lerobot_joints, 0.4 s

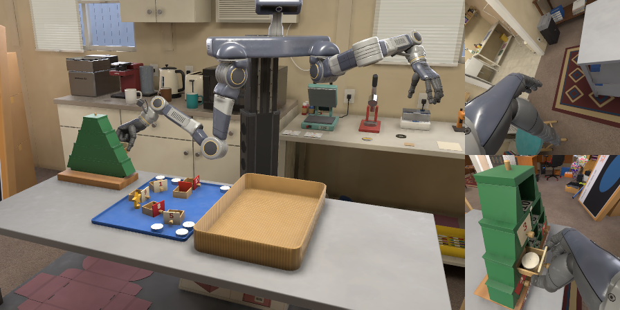R joints 79 19 50 104 16 -78 11, -50 -646 121, 46 -38 -80, -64 -77 0, 31, tips 13 14 124, 14 77 125, 7 45 62, -10 43 56, -22 42 51. L joints 3 109 79 101 -75 -106 -100, 366 472 336, 0 0 -100, -100 0 0, 96, tips 15 12 123, 21 -106 124, 4 -106 125, -13 -107 122, -28 -104 102. Torso joints 617. Base. Camera 1631 -737 629, -90 31 -32, 32 95 0
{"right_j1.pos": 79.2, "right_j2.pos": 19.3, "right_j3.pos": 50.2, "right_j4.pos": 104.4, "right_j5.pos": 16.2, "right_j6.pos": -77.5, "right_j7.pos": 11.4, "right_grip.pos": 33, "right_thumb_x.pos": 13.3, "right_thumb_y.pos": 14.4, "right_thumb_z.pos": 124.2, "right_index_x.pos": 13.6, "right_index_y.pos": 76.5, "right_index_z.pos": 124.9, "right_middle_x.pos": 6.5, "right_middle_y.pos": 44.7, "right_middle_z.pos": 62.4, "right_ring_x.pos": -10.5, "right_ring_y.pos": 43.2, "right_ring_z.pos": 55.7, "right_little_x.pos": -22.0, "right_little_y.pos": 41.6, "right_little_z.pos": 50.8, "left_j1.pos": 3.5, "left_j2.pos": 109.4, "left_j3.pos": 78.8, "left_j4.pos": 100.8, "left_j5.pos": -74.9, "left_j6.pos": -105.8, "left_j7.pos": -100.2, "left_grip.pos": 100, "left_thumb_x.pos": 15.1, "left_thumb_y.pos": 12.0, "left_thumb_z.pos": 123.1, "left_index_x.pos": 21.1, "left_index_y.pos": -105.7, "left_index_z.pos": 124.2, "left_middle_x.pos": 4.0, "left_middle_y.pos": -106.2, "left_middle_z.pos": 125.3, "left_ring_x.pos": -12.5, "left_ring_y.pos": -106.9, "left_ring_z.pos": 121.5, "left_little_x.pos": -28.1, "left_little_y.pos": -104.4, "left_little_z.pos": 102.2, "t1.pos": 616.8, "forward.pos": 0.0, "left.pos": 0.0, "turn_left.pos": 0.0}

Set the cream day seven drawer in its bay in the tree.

{"right_j1.pos": 76.3, "right_j2.pos": 19.8, "right_j3.pos": 48.7, "right_j4.pos": 103.5, "right_j5.pos": 13.1, "right_j6.pos": -75.3, "right_j7.pos": 14.7, "right_grip.pos": 17, "right_thumb_x.pos": 16.0, "right_thumb_y.pos": 49.4, "right_thumb_z.pos": 114.4, "right_index_x.pos": 19.2, "right_index_y.pos": 42.6, "right_index_z.pos": 114.1, "right_middle_x.pos": 6.5, "right_middle_y.pos": 44.7, "right_middle_z.pos": 62.3, "right_ring_x.pos": -10.7, "right_ring_y.pos": 43.5, "right_ring_z.pos": 55.5, "right_little_x.pos": -21.5, "right_little_y.pos": 41.5, "right_little_z.pos": 50.7, "left_j1.pos": 3.5, "left_j2.pos": 109.4, "left_j3.pos": 78.9, "left_j4.pos": 100.8, "left_j5.pos": -74.9, "left_j6.pos": -105.8, "left_j7.pos": -100.2, "left_grip.pos": 100, "left_thumb_x.pos": 15.1, "left_thumb_y.pos": 12.0, "left_thumb_z.pos": 123.1, "left_index_x.pos": 21.1, "left_index_y.pos": -105.7, "left_index_z.pos": 124.2, "left_middle_x.pos": 4.0, "left_middle_y.pos": -106.2, "left_middle_z.pos": 125.3, "left_ring_x.pos": -12.5, "left_ring_y.pos": -106.9, "left_ring_z.pos": 121.5, "left_little_x.pos": -28.1, "left_little_y.pos": -104.4, "left_little_z.pos": 102.2, "t1.pos": 616.8, "forward.pos": 0.0, "left.pos": 0.0, "turn_left.pos": 0.0}
